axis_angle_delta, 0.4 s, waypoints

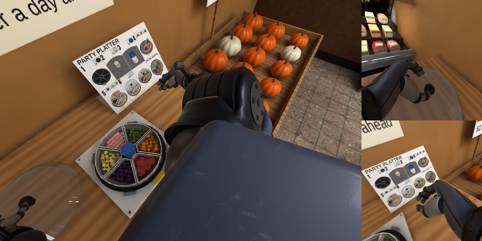R 337 -472 1043, 70 32 -64, 42 -91 0, 7, tips 15 36 124, 24 58 125, 6 58 125, -10 40 66, -21 39 59. L 557 134 983, 65 -41 -65, -54 -84 0, 52, tips 15 -13 124, 24 -80 125, 6 -80 125, -10 -40 66, -22 -39 60. Base. Head -68 58. Camera 77 -64 1530, 20 -48 -85, -92 -38 0

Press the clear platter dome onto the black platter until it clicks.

right position: 0.0 0.1 0.0; gripper: 0.7; thumb: 0.0 0.0 0.0; index: 0.0 0.0 0.0; middle: 0.0 0.0 0.0; ring: 0.0 0.0 -0.1; little: 0.0 0.0 0.0
left position: 0.2 -0.8 -0.2; rotation: -0.29 0.23 -0.93 0.3; gripper: 5.2; thumb: 0.0 0.1 0.0; index: 0.0 -0.1 0.0; middle: 0.1 0.0 0.0; ring: 0.0 0.0 0.1; little: 0.0 0.0 0.0
base: 0.0 0.0 0.0
head: 0.1 0.0
